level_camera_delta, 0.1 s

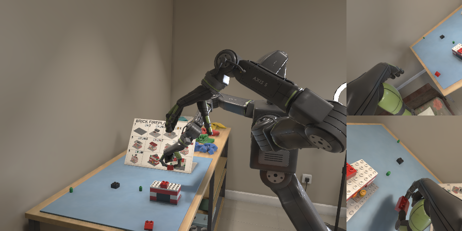R 1 500 1303, 0 100 1, -99 0 16, 16, tips 17 25 107, 17 67 107, 7 45 62, -10 43 56, -22 42 50. L 55 182 795, 0 100 0, 96 0 -29, 96, tips 15 12 123, 21 -106 124, 4 -106 125, -13 -107 122, -28 -104 102. Base. Camera 1410, 1 18 98, 100 -3 0

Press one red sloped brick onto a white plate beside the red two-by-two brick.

R494495485500482500485t500504498i501493497m500500500r500499500l500500500 L500500500 B500500500
